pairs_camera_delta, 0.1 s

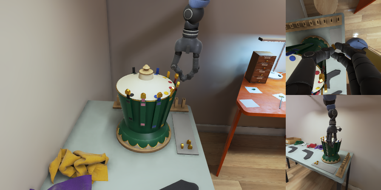R 183 -84 852, -3 85 52, 97 14 -18, 0, tips 0 -7 174, 15 12 178, -15 1 174. Base. Camera 619, 3 -85 -52

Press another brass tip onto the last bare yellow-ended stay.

position x=-19 y=-44 z=-36 rotation rx=+0.1 ry=-3.6 rz=-2.8 thumb thumb_x=+0 thumb_y=+30 thumb_z=-19 index index_x=+0 index_y=-34 index_z=-19 middle middle_x=+0 middle_y=-19 middle_z=-11 | base forward=+0 left=+0 turn_left=+0.0
